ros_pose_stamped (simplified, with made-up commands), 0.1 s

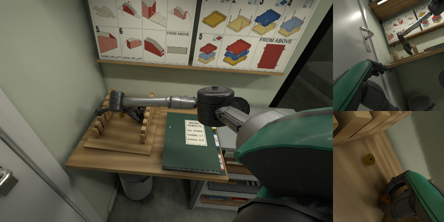R 589 -297 851, -21 -34 -92, 84 -55 1, 18, tips 15 31 125, 24 64 126, 6 64 126, -10 40 64, -21 39 58. L 218 199 780, 44 -68 -59, -62 25 -75, 96, tips 15 12 123, 21 -106 124, 4 -106 125, -13 -107 122, -28 -104 102. Base. Head -38 36. Camera 103 -53 1354, 59 -49 -64, -61 -79 5
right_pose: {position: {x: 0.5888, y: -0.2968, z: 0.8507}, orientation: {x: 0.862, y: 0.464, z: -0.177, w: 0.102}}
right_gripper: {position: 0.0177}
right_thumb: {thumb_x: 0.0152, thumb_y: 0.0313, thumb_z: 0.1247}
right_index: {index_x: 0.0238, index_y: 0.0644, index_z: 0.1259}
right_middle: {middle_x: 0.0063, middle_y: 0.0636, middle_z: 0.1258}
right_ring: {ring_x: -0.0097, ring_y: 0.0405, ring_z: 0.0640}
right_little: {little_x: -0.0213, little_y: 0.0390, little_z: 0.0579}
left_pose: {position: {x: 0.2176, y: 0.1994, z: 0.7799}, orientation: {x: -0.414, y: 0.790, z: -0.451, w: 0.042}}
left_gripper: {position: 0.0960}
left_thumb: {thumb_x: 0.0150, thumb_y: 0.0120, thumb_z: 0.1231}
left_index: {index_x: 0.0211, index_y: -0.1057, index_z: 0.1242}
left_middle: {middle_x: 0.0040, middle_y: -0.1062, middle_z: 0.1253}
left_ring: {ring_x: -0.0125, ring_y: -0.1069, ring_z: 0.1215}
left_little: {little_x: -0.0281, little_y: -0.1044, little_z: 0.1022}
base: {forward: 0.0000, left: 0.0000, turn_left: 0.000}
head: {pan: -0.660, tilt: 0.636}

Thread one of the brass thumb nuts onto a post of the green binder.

right_pose: {position: {x: 0.5879, y: -0.2961, z: 0.8474}, orientation: {x: 0.861, y: 0.465, z: -0.180, w: 0.099}}
right_gripper: {position: 0.0021}
right_thumb: {thumb_x: 0.0179, thumb_y: 0.0562, thumb_z: 0.1160}
right_index: {index_x: 0.0216, index_y: 0.0512, index_z: 0.1221}
right_middle: {middle_x: 0.0055, middle_y: 0.0509, middle_z: 0.1209}
right_ring: {ring_x: -0.0097, ring_y: 0.0405, ring_z: 0.0610}
right_little: {little_x: -0.0203, little_y: 0.0400, little_z: 0.0549}
left_pose: {position: {x: 0.2180, y: 0.1994, z: 0.7798}, orientation: {x: -0.414, y: 0.790, z: -0.451, w: 0.042}}
base: {forward: -0.0001, left: -0.0001, turn_left: 0.000}
head: {pan: -0.659, tilt: 0.636}
